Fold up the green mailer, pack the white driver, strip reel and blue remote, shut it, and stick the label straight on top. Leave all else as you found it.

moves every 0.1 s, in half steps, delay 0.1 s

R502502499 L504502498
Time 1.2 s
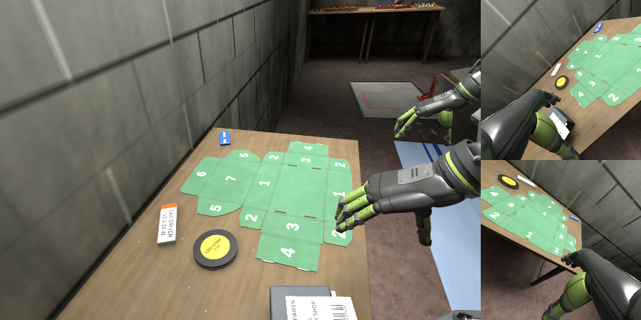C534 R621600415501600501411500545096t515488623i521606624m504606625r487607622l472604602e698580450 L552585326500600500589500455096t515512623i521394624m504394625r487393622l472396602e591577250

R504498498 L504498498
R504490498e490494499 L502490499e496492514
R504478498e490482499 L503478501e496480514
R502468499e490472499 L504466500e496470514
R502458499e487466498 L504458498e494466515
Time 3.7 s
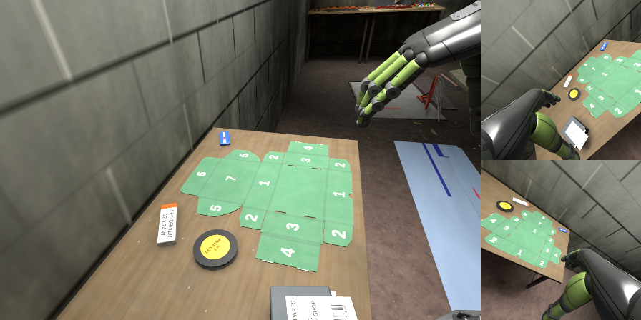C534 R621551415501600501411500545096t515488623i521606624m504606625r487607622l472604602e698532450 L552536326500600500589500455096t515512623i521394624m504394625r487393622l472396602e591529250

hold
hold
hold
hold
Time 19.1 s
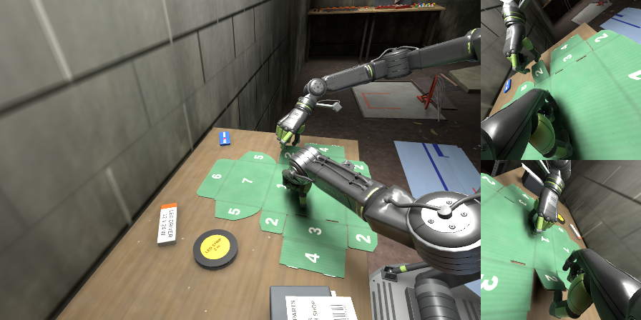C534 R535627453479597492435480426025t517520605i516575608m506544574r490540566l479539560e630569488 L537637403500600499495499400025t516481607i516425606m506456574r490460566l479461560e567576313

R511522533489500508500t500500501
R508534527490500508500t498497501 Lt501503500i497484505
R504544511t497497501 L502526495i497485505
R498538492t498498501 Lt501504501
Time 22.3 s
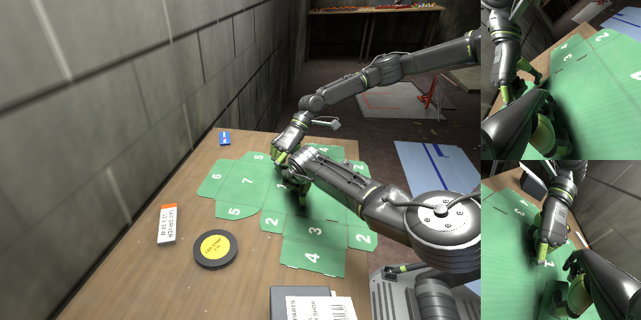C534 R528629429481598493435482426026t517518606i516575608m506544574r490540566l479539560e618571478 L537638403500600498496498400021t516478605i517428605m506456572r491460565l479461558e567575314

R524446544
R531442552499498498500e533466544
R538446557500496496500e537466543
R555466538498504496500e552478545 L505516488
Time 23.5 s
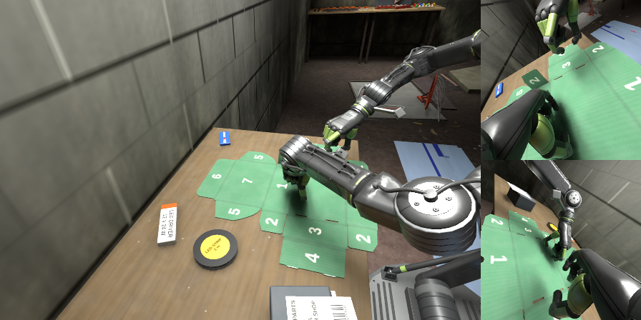C534 R569619429471595489416469456026t516518606i516575608m506544574r490540566l479539560e657572497 L539633405511599493487495401026t516481606i516425608m506456574r490460566l479461559e565573319

R556516419493532515500 L505518509497506490500
R560518413493534517500 L503528501
R555516417493534517500e567600393 L503528496
R551516427494532515500e564578392 L503526494i500499501
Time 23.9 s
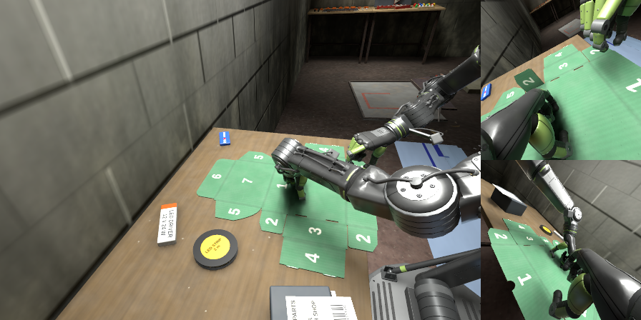C534 R580623411457590492412456480026t516518606i516575608m506544574r490540566l479539560e669595481 L540637408516598492483494402025t516481606i517427606m506456574r490460566l479461559e566574327

R534510450497522511500 L502528492i499498502
R517506473499510507500 L502528492i499497503
R505502488 L502530492497500499500
R499502498500500500500 Lt500501501i499497504
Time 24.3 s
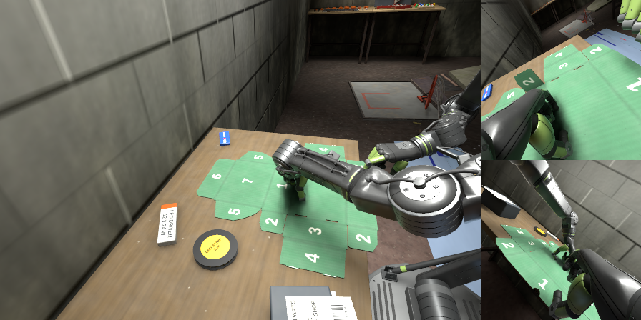C534 R587624402450586496414450493026t516518606i516575608m506544574r490540566l479539560e680606464 L540637408516599493483496402025t516481606i517426605m506456574r490460566l479461559e566575328

Li499496504
Li499496505
hold
Li498495505
R496500500 Lt499501501i498494505
hold
L502530492i498493506
Lt499501501
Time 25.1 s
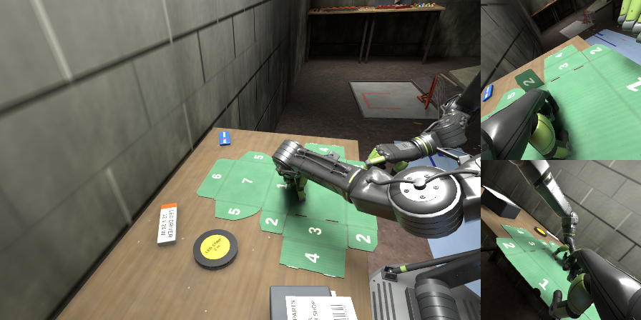C534 R587624401450586496414450493026t516518606i516575608m506544574r490540566l479539560e680606464 L540637408516599494483497402025t517482606i517427606m506456574r490460566l479461559e566575328

Li498492506
hold
R496518500499502503500 Li497491506
R493550499499502507500 Li497490506
R493568499500500509500 Li497489506
R496566500 Lt499501501
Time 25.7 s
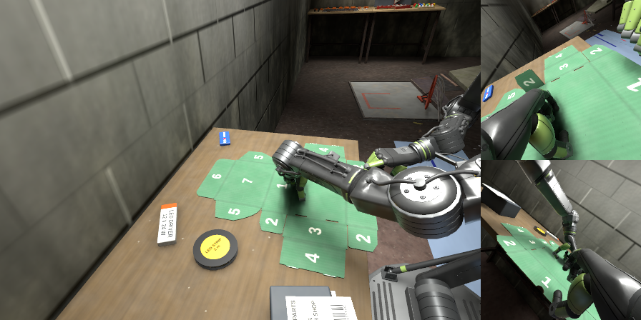C534 R586629401447585496415447494026t516518606i516575608m506544574r490540566l479539560e683607462 L540637408516599494483497402025t516482606i517427606m506456574r490460566l479461559e566575328

R492548502e503502496 Li497488506
R483522507
R475506509
R473500508 Li497487506
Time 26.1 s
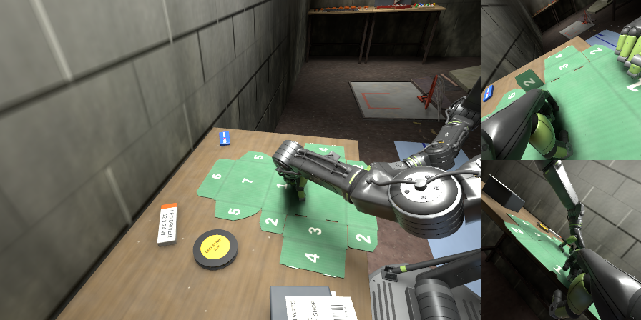C534 R584640402445584496417445493026t516518606i516575608m506544574r490540566l479539560e684607460 L540637408516599494483497402025t516481606i517427607m506456574r490460566l479461559e566575328

R476490506
R483472507
R487460505499500494500 Lt499501501i497486506
R487460505500500484500 Lt498501501
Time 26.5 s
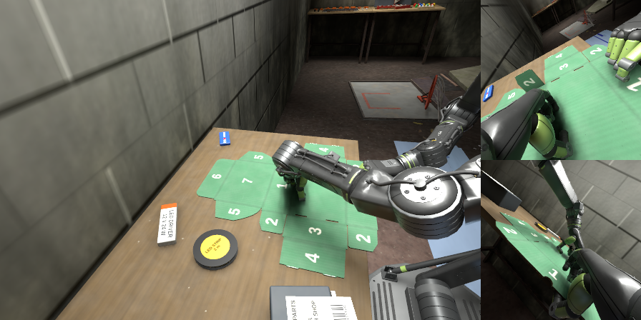C534 R580638403446584496417445493026t516518606i516575608m506544574r490540566l479539560e680608461 L540637408516599494483497402025t516481606i517427607m506456574r490460566l479461559e566575328

R484464504503500476500t500501500
R478466505503500471500 Lt498502501
R472466506502498470500t499502499
R464466508503498471500t498503499 Li496486506
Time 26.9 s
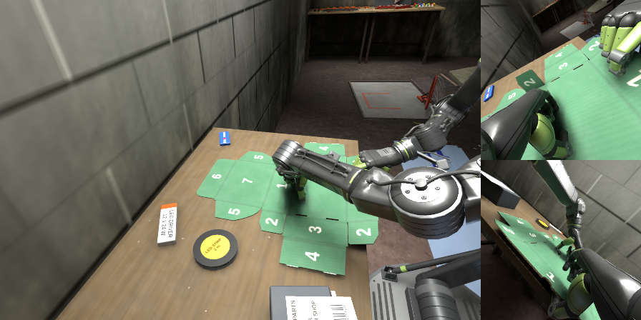C534 R578630404460591497409459493028t518517607i516575608m506544574r490540566l479539560e670607464 L540637408516599494483497402025t516481606i517426606m506456574r490460566l479461559e566575328

R459468513502502483500t498503498
R455468518501506497500t498504498
R452474521499506510500t498504498 Li496485505
R451482520498504517500e489494508
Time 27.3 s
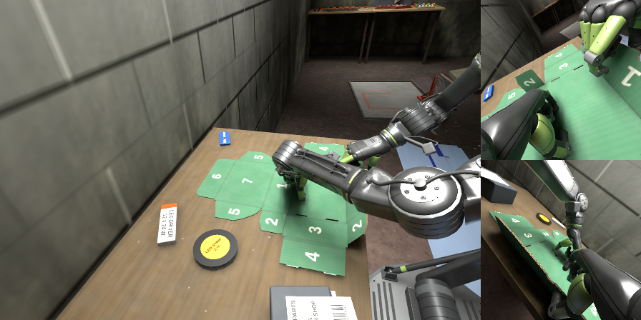C534 R571624406471596498404471494027t518517607i516575608m506544574r490540566l479539560e657606464 L540637408516599494483497402025t516481606i517426607m506456574r490460566l479461559e566575328

R451492520499502519500 Lt498503501
R451504520500500521500t498503498 Li497485506
R451512520499500519500t498503498
R453518519500500512500
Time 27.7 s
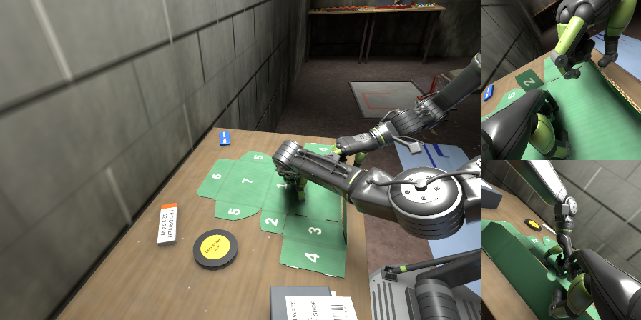C534 R561622409458591498409458496026t517519606i516575608m506544574r490540566l479539560e656606465 L540637408516599494483497402025t516481607i516426607m506456574r490460566l479461559e566575328

R460522515t498501499 Lt499504501
R470520512499502503500
R480518509t499500500
hold
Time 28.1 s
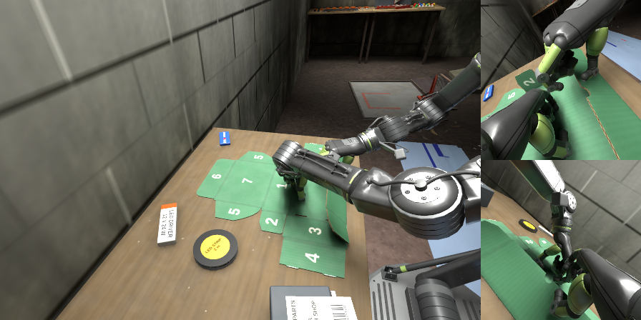C534 R554625412453588497412453496024t516520605i516575608m506544574r490540566l479539560e655606464 L540637408516599494483497402025t516481607i516425607m506456574r490460566l479461559e566575328

R486514508t499499501
Lt500504500
Rt499498501 Li497485505
Lt500505500
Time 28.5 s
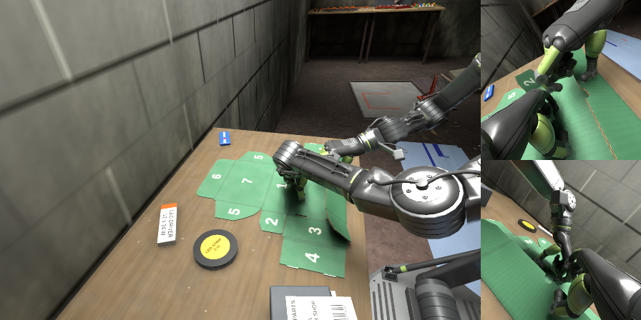C534 R554625412453588497412453496025t516520606i516575608m506544574r490540566l479539560e655606464 L540637408515599494483497401025t516481607i516425607m506456574r490460566l479461559e566575328

R489510506t500503501i500495500
R493502504503502496500 Lt501504500
R507496505504504491500i501495500
R527494508506506485500i501495500e499494510
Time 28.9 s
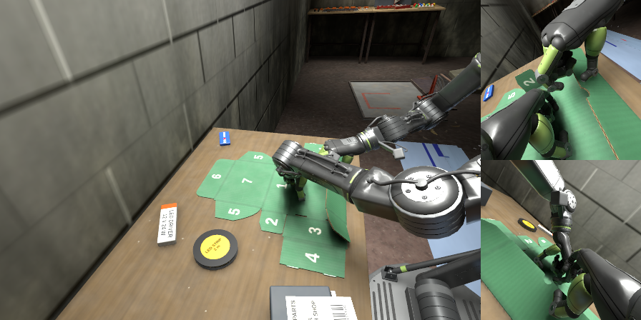C534 R554625412455589499411455497023t517520606i517571608m506544574r490540566l479539560e654606464 L540637408516599494483497402026t516482607i516425607m506456574r490460566l479461559e566575328

R544496515505508477500t499498500i501495499 Lt502504500
R550500521504508470500i500495499
R545504523505510468500i500495500
R534508525504510466500i500495500
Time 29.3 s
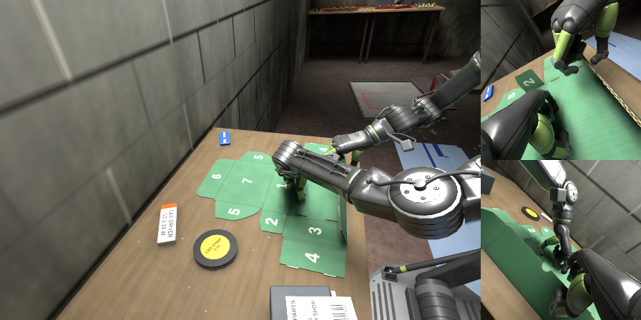C534 R565624415472596504404472501021t517519606i517566607m506544574r490540566l479539560e653604466 L540637408516599494482497402027t517482607i516425607m506456574r490460566l479461559e566575328

R524508523503510469500i501495500
R519508522504510470500i501495500
R512506518503510476500i501495500
R507504512504510482500i500495500
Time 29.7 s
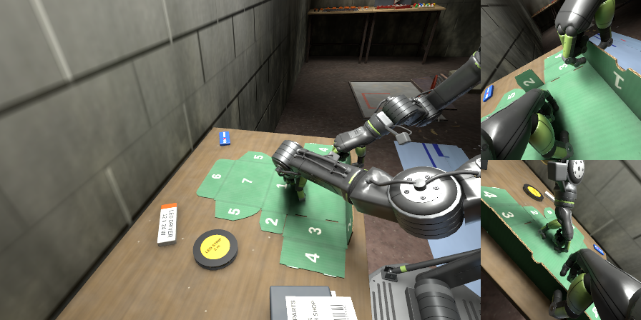C534 R571625420495600508401494508019t517518606i518560608m506544574r490540566l479539560e650604465 L540637408516599494482497402027t517483607i517425607m506456574r490460566l479461559e566575328

R506502506504510486500i500495500 Lt501502499
R505500502505510493500i500495500
R505502502505508497500i501495500 Lt502502499
R504506500504508500500t500502500i501498499
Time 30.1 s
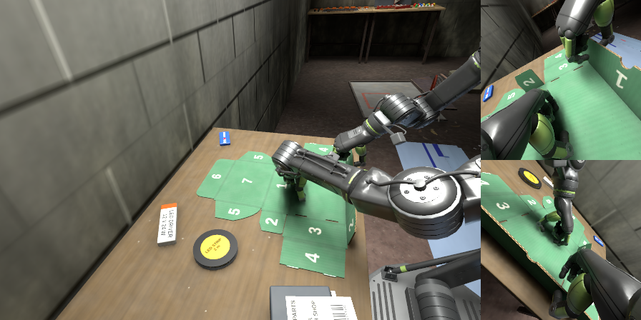C534 R573626421503599511401501516016t516518606i519555608m506544574r490540566l479539560e646604463 L540637408516599494482497402027t517483606i517425606m506456574r490460566l479461559e566575328

R504508500504508500500t501511498i502492495m500500498r500500498l500500498 L503510494
R503510501t502520494i503485488m500500497r500500497 L505468493494496501500t502501499e486478478
R501508502t503526490i504480484m500500497l501500497 L510434485496490502500t499500500
Rt502519492i503487490m500500497r500500497 L518422470500480504500t497499500i500504499
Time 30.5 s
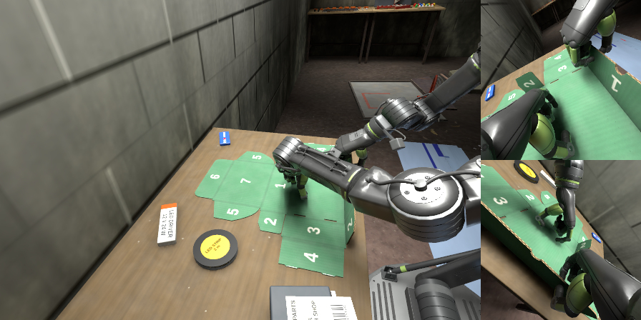C534 R574628421504599513402501520000t517529604i521545602m506544572r490540564l479540558e646605461 L540633407516599493484495401034t519483606i514412612m506456574r490460566l479461559e565573325

Rt503523489i504482488m500500497r500500497l501501498 L529434448502470508500t497499500i502512497
R505502497t503523488m500500497l500500498 L537452430504458511500i502512496
Rt503522486i505481485m500500497r500500497l500500498 L543466420507450512500i501508497
R504506498m500500497l500500498 L549472414509446513500
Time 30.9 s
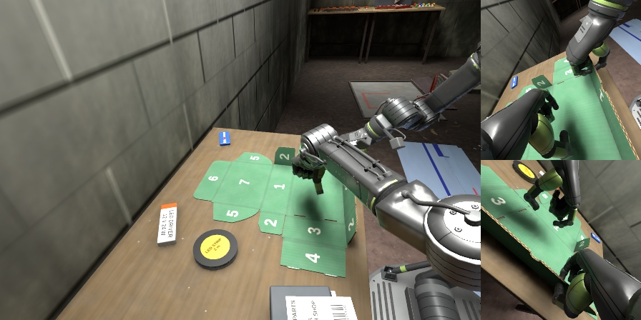C534 R574627421503599513402500520000t518533607i520547605m506544569r490540561l479540555e647605461 L546620394509600499511498401028t516482606i516423608m506456574r490460566l479461559e565568303

L552472415509446513500
Ri505480483m500500497r500501497l500501498 L552470415509444513500
L545476420508448511500
L539490433508456510500
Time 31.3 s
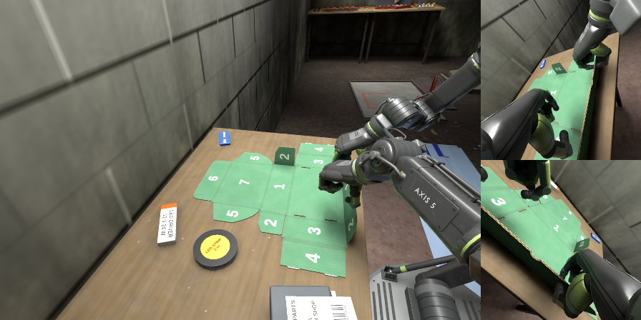C534 R574627421503599513402500520000t518533608i520547605m506544565r491541558l479541553e647605461 L556614375498600508550508414026t516482606i516425608m506456574r490460566l479461559e577566277

Rm500501498r499501499l500501498 L530508450505466509500
L519530472503480505500
L508546489501492502500
Rt502520484r500501499 L503552496
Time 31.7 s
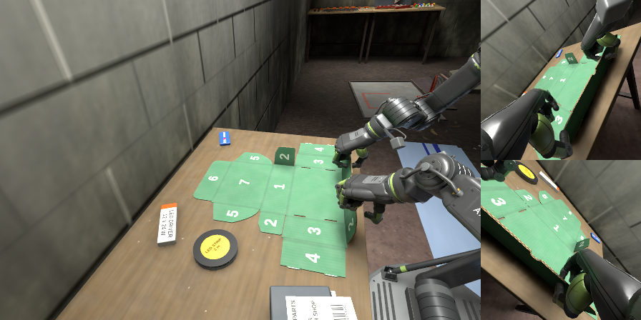C534 R574627421503599513402500520000t518533608i520547605m506545563r490542557l478542551e647605461 L561618366491599511567514427026t516482606i516425608m506456574r490460566l479461559e587567267

L502544499
L501528502
L501512502
hold
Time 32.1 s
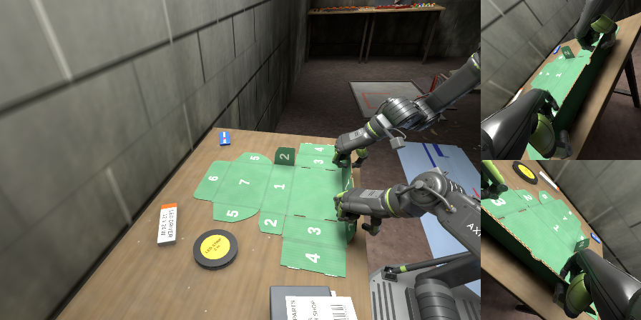C534 R574627421503599513402500520000t517533608i520547605m506545563r490542556l478542551e646605461 L561626366491599511567514427026t516482606i516425608m506456574r490460566l479461559e589571267

L502500499
hold
hold
hold
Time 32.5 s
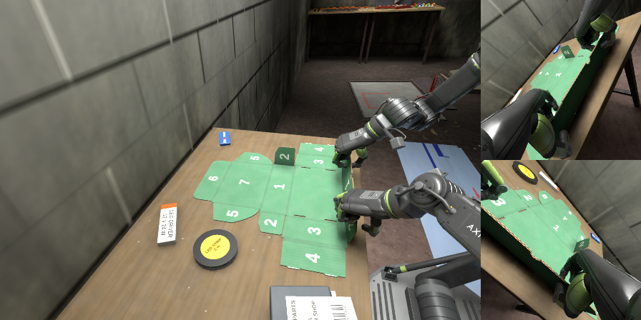C534 R574627421503599513402500520000t517533608i520547605m506545563r490542556l478542551e646605461 L561626366491599510567514427026t516482606i516425608m506456574r490460566l479461559e590571267

hold
L501500502m500500501
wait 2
R499508498498500488500 L476498502500496500500
R496508500495500478500 L453496505500494500500
R492508502495498473500 L447496511500504500500
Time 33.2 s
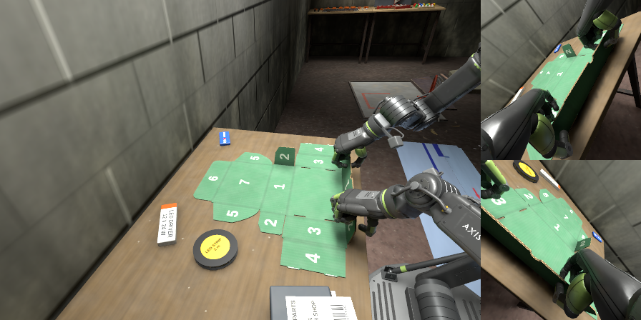C534 R574627421506599512402503520000t517533608i520547605m506545563r490542556l478542551e645605461 L559627366491599510568514428026t516482606i516425608m506456575r490460566l479461559e589571268

R492508502496498475500 L454498516500516500500
L460498522500522500500m500500499
R504506498499500494500 L466496530501526502500e465480524
L474494539501528502500e463484529
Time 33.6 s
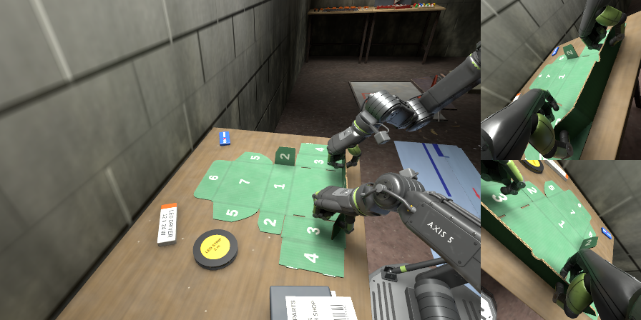C534 R572627421520598509404518520000t517534608i520547606m506545563r490542556l478542551e639604459 L547627370492599511559514420027t517482607i516425608m506456574r490460566l479461559e584569271

L481496545500526500500t499499500e465490535
L490496549500526500500
L498496551500528500500
L509496554500528500500
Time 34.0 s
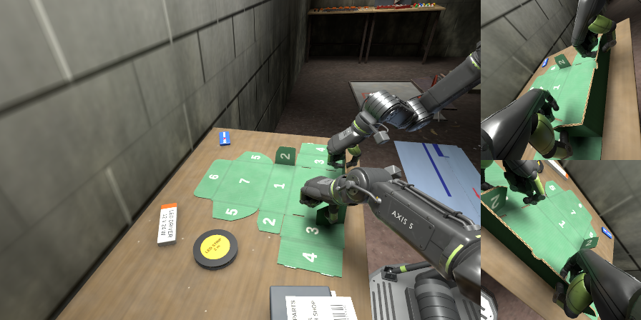C534 R572627421520598509404518520000t518534608i520547606m506545563r490542556l478542551e639603458 L544626380494599513541514410027t516482607i516425608m506456574r490460566l479461559e576566279

L519498551501526502500
L530498547500526500500
L536498542500526500500t501499499
L544498535500526500500
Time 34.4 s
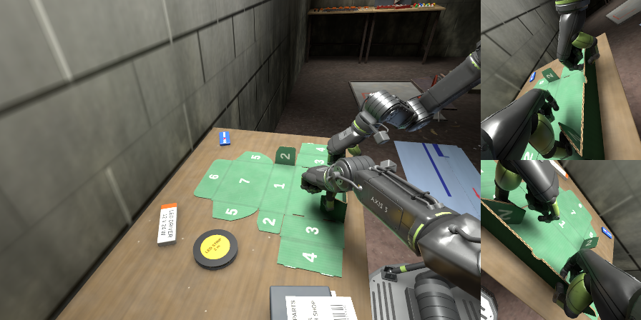C534 R572627421520598508404518520000t518534608i520547606m506545563r490542556l478542551e639604458 L548626391497599514521514403026t515482607i516425608m506456574r490460566l479461559e570566287

L547500527500526500500
L546500518500522500500
L537498509500516500500
L530498504500510500500
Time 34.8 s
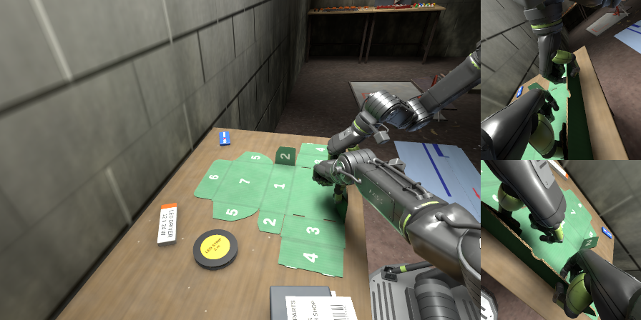C534 R572627421520598508404518520000t518534608i520547606m506545563r490542556l478542551e639604458 L558626396499599514504514401025t516481606i516425608m506456574r490460566l479461559e568566292

L519498501
L495492498500494500500
L467480493500486500500
L442464477500474500500e499478482
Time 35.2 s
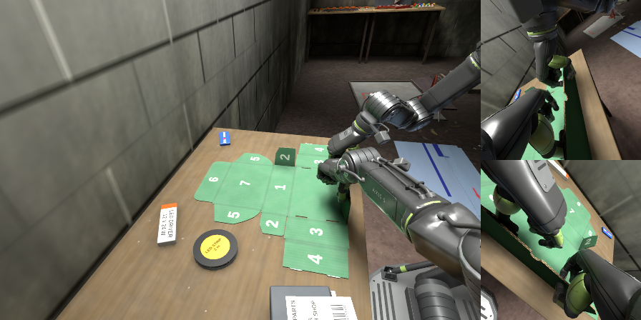C534 R572627421520598509404518520000t517534608i520547606m506545563r490542556l478542551e639604459 L559625396499599514504514401025t516481606i516425608m506456574r490460566l479461559e568566292

L434450463500466500500t501501501e503470471
L451440465500470500500
L474444473500480500500t500501500
L490462485500490500500
